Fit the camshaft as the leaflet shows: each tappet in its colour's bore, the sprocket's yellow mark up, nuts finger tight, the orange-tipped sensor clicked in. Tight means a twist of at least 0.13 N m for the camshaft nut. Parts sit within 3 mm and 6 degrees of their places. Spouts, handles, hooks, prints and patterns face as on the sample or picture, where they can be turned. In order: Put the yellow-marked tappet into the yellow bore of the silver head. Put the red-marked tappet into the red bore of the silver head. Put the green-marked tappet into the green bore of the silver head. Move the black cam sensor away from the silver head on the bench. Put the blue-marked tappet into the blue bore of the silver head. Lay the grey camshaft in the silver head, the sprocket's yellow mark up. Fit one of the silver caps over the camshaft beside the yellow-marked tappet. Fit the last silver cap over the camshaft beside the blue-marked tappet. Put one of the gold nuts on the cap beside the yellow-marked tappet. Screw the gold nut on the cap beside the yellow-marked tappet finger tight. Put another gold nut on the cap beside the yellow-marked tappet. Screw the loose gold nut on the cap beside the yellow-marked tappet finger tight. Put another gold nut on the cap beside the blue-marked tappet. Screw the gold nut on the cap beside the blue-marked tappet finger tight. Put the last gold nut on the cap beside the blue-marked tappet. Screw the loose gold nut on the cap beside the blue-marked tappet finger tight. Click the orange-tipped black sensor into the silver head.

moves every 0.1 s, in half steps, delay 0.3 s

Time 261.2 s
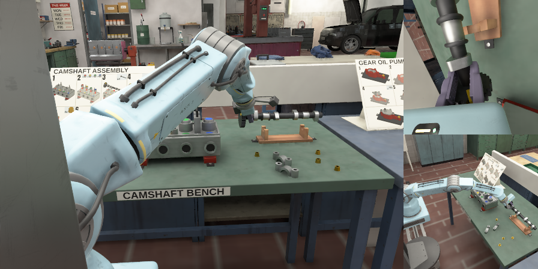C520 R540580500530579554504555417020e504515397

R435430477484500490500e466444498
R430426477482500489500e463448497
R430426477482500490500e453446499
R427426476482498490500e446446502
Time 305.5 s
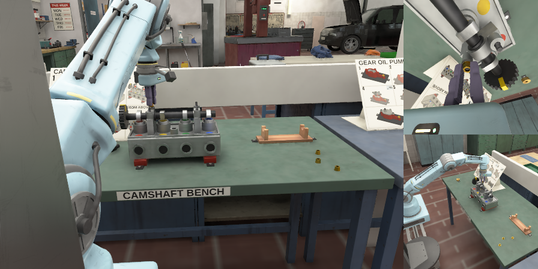C520 R457558478500600499452499412011e468491399

R497502508500602500500
R497502508499604498500
R500502509499604498500
R501502508499602498500
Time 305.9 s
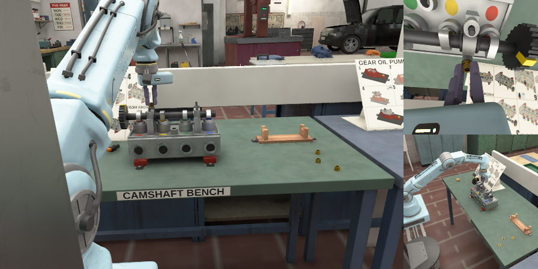C520 R456558478500600499404500471011e463490399

R501502508500602500500e488504503
R503502507500602500500e490504502
R504502505499604498500e486504502
R504502505499604498500
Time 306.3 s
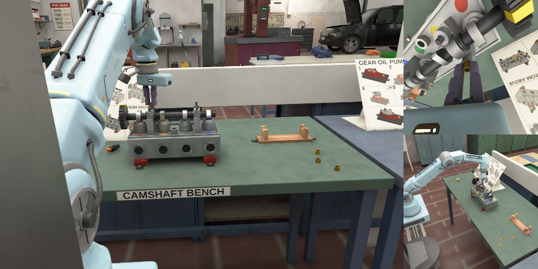C520 R456558479500600498412501547011e459491400

R506502504499604498500
R505502502499602498500
R506502499499602498500
R505502498499604498500
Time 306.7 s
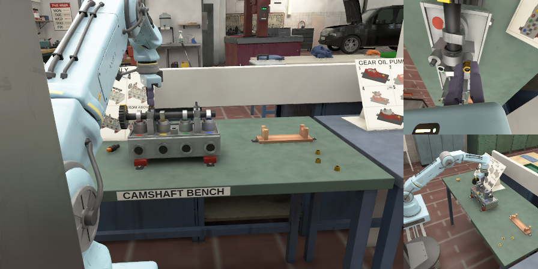C520 R456558480500600498471502596011e456491401

R505504498499602498500
R505504496499602498500
R504504494499602498500
R501504493499604498500
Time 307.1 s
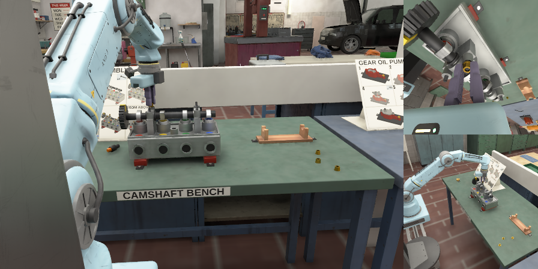C520 R457558481500600499547501589011e452491401

R501504493497604499500
R499504492497602499500e480500500
R497504493499602498500e479500498
R497504493497596499500e475504498
